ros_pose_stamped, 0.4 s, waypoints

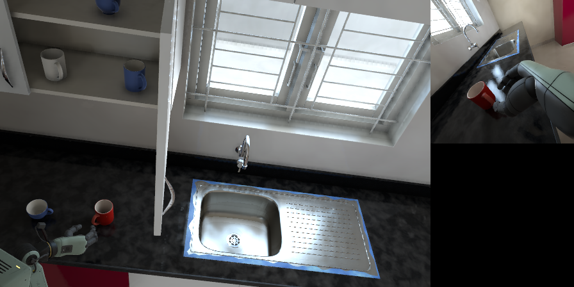R 409 333 100, 66 57 -49, 63 -78 -6, 34, tips 20 29 149, 31 83 150, 9 83 150, -13 48 80. Camera 96 -561 1509, 55 47 -69, 74 -66 13
pose: {position: {x: 0.4093, y: 0.3326, z: 0.0995}, orientation: {x: -0.819, y: -0.273, z: -0.467, w: 0.192}}
gripper: {position: 0.0342}
thumb: {thumb_x: 0.0195, thumb_y: 0.0295, thumb_z: 0.1488}
index: {index_x: 0.0306, index_y: 0.0825, index_z: 0.1500}
middle: {middle_x: 0.0085, middle_y: 0.0831, middle_z: 0.1497}
ring: {ring_x: -0.0133, ring_y: 0.0483, ring_z: 0.0797}

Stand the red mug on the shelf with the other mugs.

pose: {position: {x: 0.4559, y: 0.3706, z: 0.0576}, orientation: {x: -0.819, y: -0.273, z: -0.467, w: 0.191}}
thumb: {thumb_x: 0.0197, thumb_y: 0.0293, thumb_z: 0.1488}
index: {index_x: 0.0305, index_y: 0.0822, index_z: 0.1500}
middle: {middle_x: 0.0088, middle_y: 0.0830, middle_z: 0.1499}
ring: {ring_x: -0.0141, ring_y: 0.0483, ring_z: 0.0799}
